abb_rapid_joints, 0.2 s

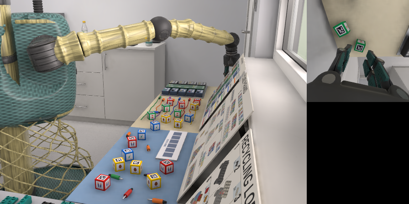R joints 104 -1 29 31 -23 -64 -24, 1088 -45 773, 19 16 -97, -61 79 1, 44. Torso joints 431. Base. Camera 111 -1584 1168, 29 91 -29, 95 -30 0
MoveAbsJ [104.2,-1.1,29.2,30.9,-22.5,-63.9,-23.9], vmax, fine, tool0;
g_MoveTo 44.0;
Set_torso [431.3];
Set_base [0.0,0.0,0.0];

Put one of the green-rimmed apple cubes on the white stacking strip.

MoveAbsJ [103.9,-0.9,29.2,31.3,-22.6,-62.3,-24.1], vmax, fine, tool0;
Set_base [0.1,0.0,0.0];
